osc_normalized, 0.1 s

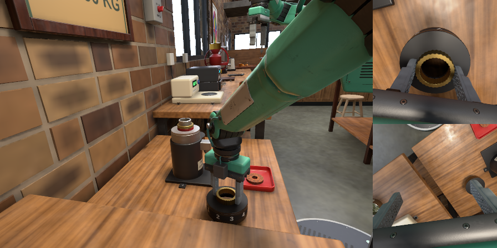R 424 20 467, 0 0 -100, 0 100 0, 110. L 336 472 59, 0 0 -100, -100 0 0, 58. Camera 119 901 429, 59 -74 -32, -79 -61 -6

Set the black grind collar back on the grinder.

[0.000, 0.000, 0.000, 0.000, 0.000, 0.000, -1.00, 0.005, -0.002, 0.075, -0.001, 0.003, 0.016, 0.12]
